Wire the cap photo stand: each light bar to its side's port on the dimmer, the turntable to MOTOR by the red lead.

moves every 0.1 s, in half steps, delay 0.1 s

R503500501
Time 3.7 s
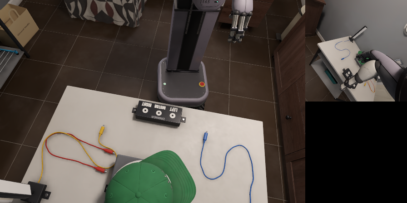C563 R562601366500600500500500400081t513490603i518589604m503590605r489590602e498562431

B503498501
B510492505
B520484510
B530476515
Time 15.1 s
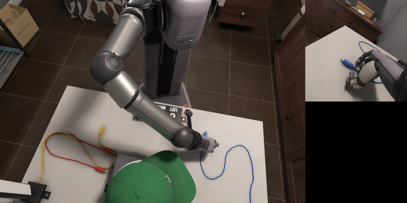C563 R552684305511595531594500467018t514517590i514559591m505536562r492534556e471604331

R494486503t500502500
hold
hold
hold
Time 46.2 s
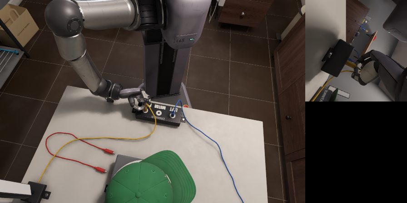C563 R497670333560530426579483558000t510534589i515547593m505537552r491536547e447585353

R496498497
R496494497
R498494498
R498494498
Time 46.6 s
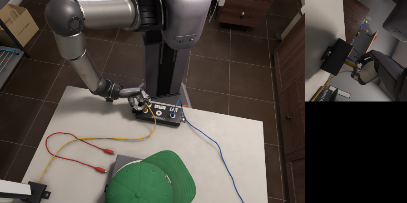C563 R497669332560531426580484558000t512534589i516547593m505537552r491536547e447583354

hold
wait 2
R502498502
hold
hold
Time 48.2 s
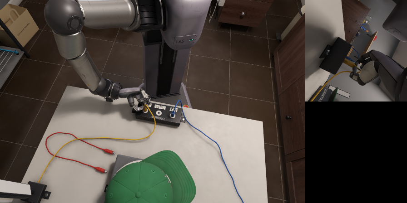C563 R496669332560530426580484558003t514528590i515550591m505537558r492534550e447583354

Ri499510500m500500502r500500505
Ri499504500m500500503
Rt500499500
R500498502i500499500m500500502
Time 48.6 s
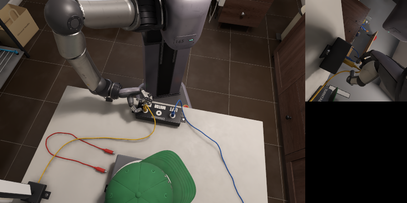C563 R496669332560531426580484558016t514520590i514559591m505537561r492534555e448583354

R491494511
R479484523
R461470531500496504500
R447460525503490510500
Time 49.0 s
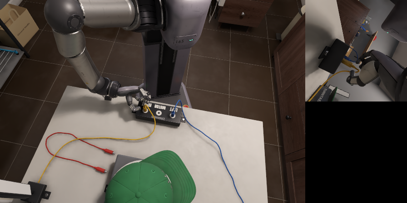C563 R494667335560531426580484558015t514520590i514558591m505537562r492534555e448581355

R432466484506478519500
R420482437510466529500
R415502399514456537500
R415518379515450542500
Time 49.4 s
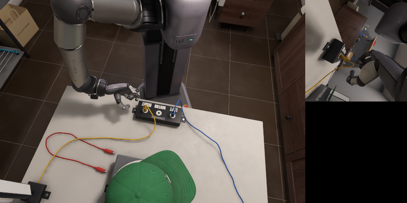C563 R482664330566542437572491569015t514520590i514558591m505537562r492534555e457575352

R418526371518448546500
R420530373516448548500
R427534378515452544500
R432538389513456541500
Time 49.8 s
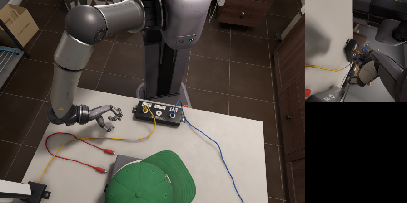C563 R468669311567564462550499587015t514520590i514558591m505537562r492534555e464585341

R444544406512464531500
R455548427507474525500
R470546453504484516500
R481538474501492510500
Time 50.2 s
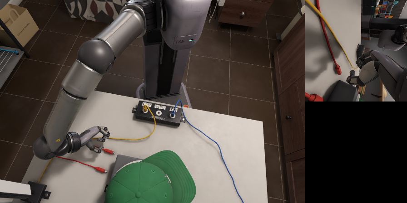C563 R460676298562575477534500594015t514520590i514558591m505537562r492534555e465602333

R491526489
R498516496
R500508498
hold
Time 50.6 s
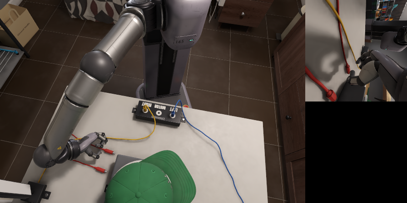C563 R459680296561576479533500594015t514520590i514558591m505537562r492534555e465607333

hold
hold
R502500502
R500506502500498500500
R500514502
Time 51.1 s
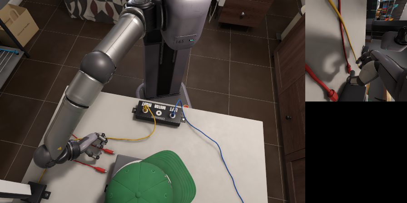C563 R459681296561576478533500594015t514520590i514558591m505537562r492534555e465607333

R500522502
R500526502
R500522502
R500518502
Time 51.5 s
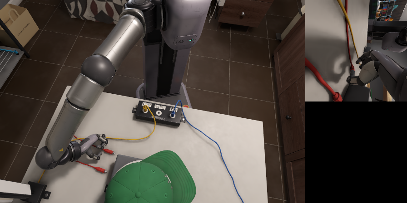C563 R458684296561576479532500595015t514520590i514558591m505537562r492534555e464611332

hold
R502506502
hold
hold
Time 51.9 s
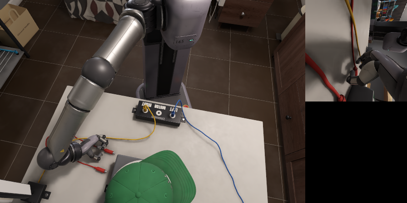C563 R458686296561576479532500595015t514520590i514558591m505537562r492534555e464613332

hold
Rt500505500i500495500
R502500502
hold
Ri500495500
Rt500502500
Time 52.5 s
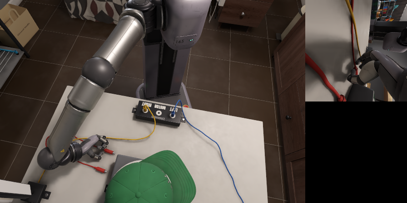C563 R458686296561576479532500595009t514524590i515554591m505537562r492534555e464613332

Ri500495500
R500500500t500502500i500495500
Rt500503500
Ri500495500
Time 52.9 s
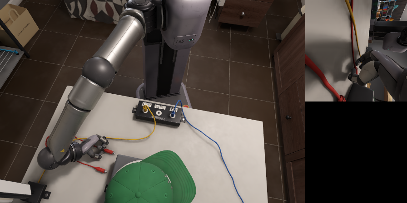C563 R458686296561576479532500595004t514527590i515549592m505537562r492534555e464613332

Rt500503500i500495500
Rt500503500
Rt500504500i500495500
Rt500500499i500499499
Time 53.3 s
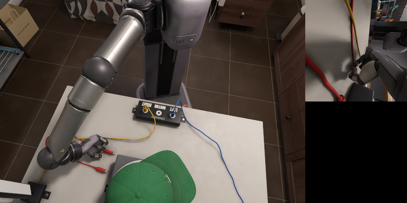C563 R458686296561576479532500595000t514529591i516546592m505537562r492534555e464613332

Rt501505497i501494497m500500499r500500499
Rt501509495i502491494m500500497r500500497
Rt501510495i502490494
Rm500500497
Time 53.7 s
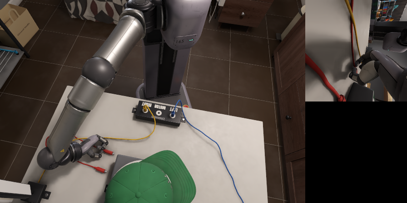C563 R458686296561576479532500595000t514530590i516545591m506537560r492534554e464613332

Rm500500497r500500498
Rt502509496r500500498
Ri501491495m500500497r500500498
hold
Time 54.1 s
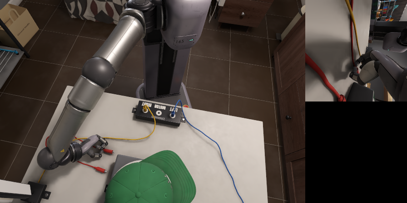C563 R458686296561576479532500595000t514531590i516544591m506537557r492534551e464613332

Rm500500498r500500498
Rm500500498
R500500502
R502484504m500501498r500501498
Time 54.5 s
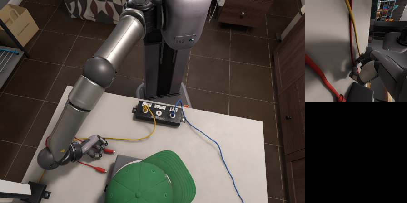C563 R459686296561576479532500595000t514531590i517544591m506537554r492534549e464613332

R505464509504502503500
R515436524515510508500t501507497i500492496
R527414541528518517500t501505498i500495498r499501499
R539402560543528525500t501504498i499496498e554382512
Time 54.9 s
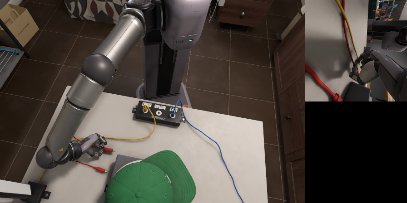C563 R459680298559579481535497594000t514531590i518544591m506538553r492535547e467603332

R549400571554534532500t501505498i499495497
R554406578561540535500t501507497i500493496
R556414580563540537500
R558424578563542537500t502509496i502492495
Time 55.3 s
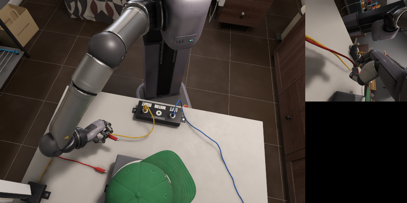C563 R466666309543590495553479582000t514531590i516544592m506538553r491536547e479586335

R557432576563542537500t502510495i502491494
R559438573563542535500i502490494
R561442573565542535500e577466521
R565446573565542535500e564462527
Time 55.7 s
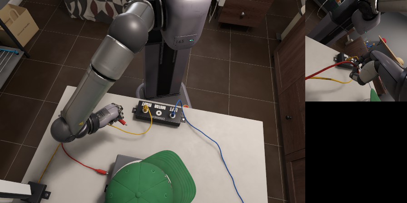C563 R475656321526595519575468558000t514531590i516544592m506538553r491536547e492578338

R567450570565542535500e548458534
R575456568563542537500e543458537
R580464563563540537500e535458538
R595480551563540537500e530468531
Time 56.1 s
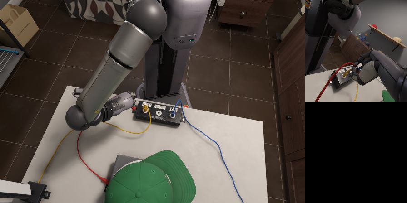C563 R485648333516587546591469527000t514531590i516544592m506538553r491536547e500572343

R603500534563542535500e522484517
R604530508563542535500e519514492
R597558484560540533500e524546469
R577580471552536530500
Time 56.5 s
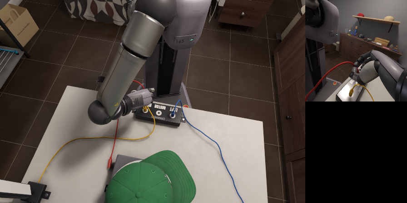C563 R500648338514570570598483498000t514531590i516544592m506538553r491536547e504572344

R557588469543530525500
R534578478528520517500
R519560488517512510500
R509540495
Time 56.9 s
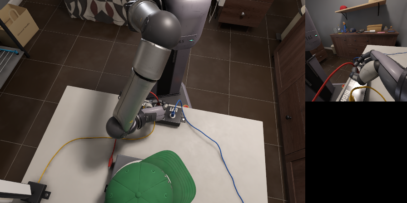C563 R509660334517554582598498481000t514531590i516544592m506538553r491536547e506583336

R504526498t502507497i501493496
R502514500t501505498i500495497
hold
hold
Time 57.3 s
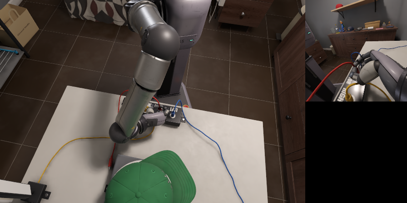C563 R510665333518552583598500479000t513531590i516544592m506538553r491536547e506586335

Ri501495497
hold
hold
R502502502509500511500
R504504500517500522500
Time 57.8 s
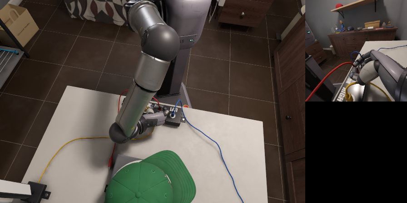C563 R510665333518552583598500479000t513531590i516544592m506538553r491536547e506586335

R504506500519500524500
R504508500515500520500
R502508502509500511500
R502510502
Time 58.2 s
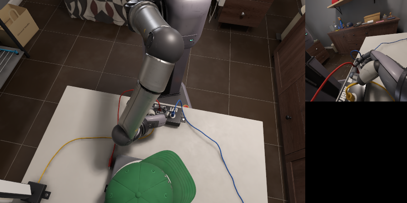C563 R510666333512546588597513480000t513531590i516544592m506538553r491536547e509589335

R502508502
R502508502
R502508502
R500508502
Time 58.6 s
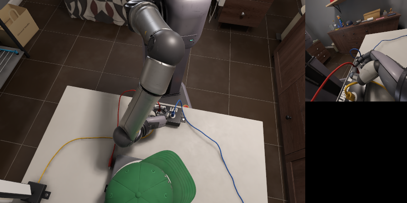C563 R510667333512545589597514480000t513531590i516544592m506538553r491536547e509590334

Rm500500501
Rt502507497i501494496
Rt502508497i502493496
Rt502509496i502492495m500500499
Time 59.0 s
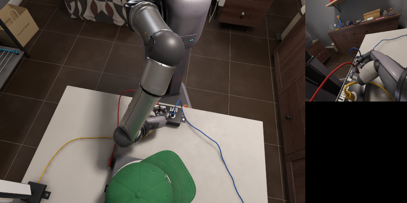C563 R510668333512545588597514480000t514531590i516544592m506538553r491536547e509590334

Ri501491495
R502502502t501510495i499491494
hold
hold
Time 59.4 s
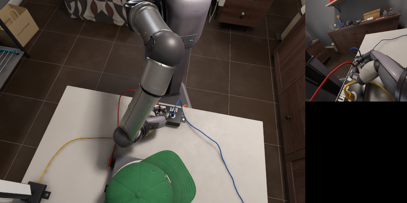C563 R510668333512545588597514480000t514531590i516544592m506538552r491536547e509590334

R500506500
R500510502
R500512502
R500516502
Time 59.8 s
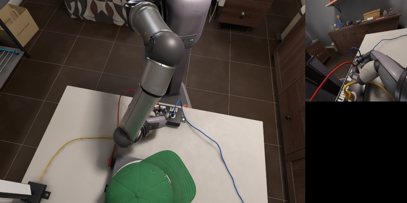C563 R510668333512545588597514480000t514531590i516544591m506538552r491536547e509591334

R500518502
R500522500
R500522502
R500522502
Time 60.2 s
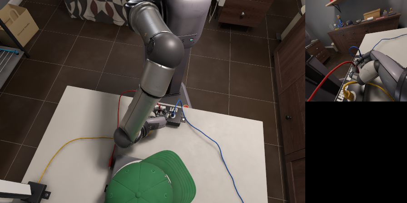C563 R510670333512545588597514480000t515531589i516543590m506538552r491536547e509592333

hold
R500516500
hold
hold
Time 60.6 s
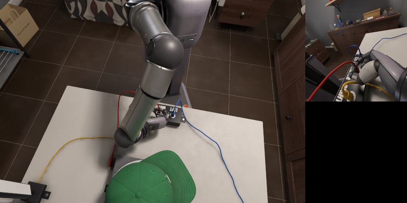C563 R510671333512545588597514480000t516530591i517541588m506538552r491536547e509593333

hold
R498506496
R496500497
R498496496
R498492498
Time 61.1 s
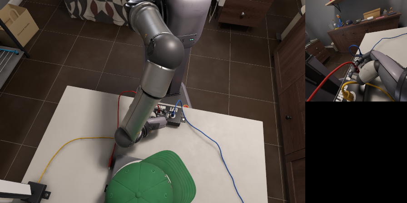C563 R510671333512546588597514480000t516530591i517540588m506538552r491536547e509592333

R498492498
R500492498
R500492496
hold
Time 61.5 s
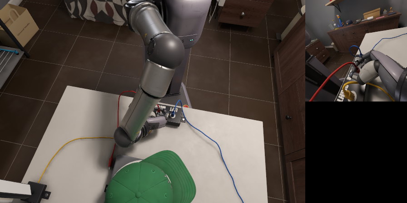C563 R510670334512545588597514480000t514531591i517541589m506538552r491536547e509592333

Rt501511494i501493497
hold
Rt502511494i502492496
Rt502511494i502492494
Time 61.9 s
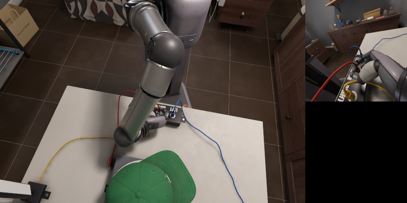C563 R510669334512545589597514480000t514533591i517540591m506538552r491536547e509591333

Ri502491493
R502500500
Rt502511494
hold
hold
R502500500
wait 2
R502498500
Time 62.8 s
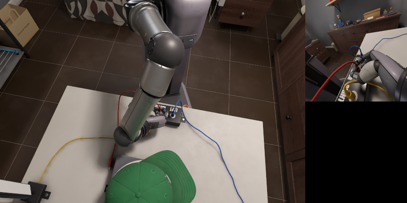C563 R510670334512545588597514480000t514533591i516540591m506538552r491536547e510591333

hold
Rt502509495i502493494m500500501r500500501
Rt501501498i500503498m500500503r501499504
Rt500490500i498514500m500500505r501498507
Rt500487501i498517500m500499505r500500506
Rt500486502i498516501r500499505
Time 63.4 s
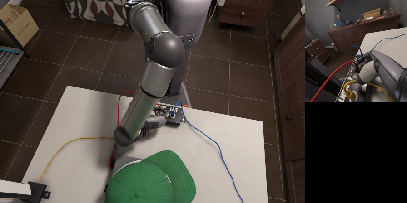C563 R510670334512545588597514480006t514527590i515552591m506537557r492534553e510591333

Rt500490500i499507500m500500505
Rt501493499m500500505
hold
R499496492t500498499
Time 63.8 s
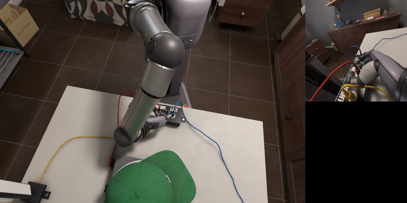C563 R510670334512545588597514480019t514516590i514559591m506537562r492534555e510591333

R497490476t500501500
R489476455498504502500
R478460438494510503500t500503500
R453448429489522505500t500503500e440466501
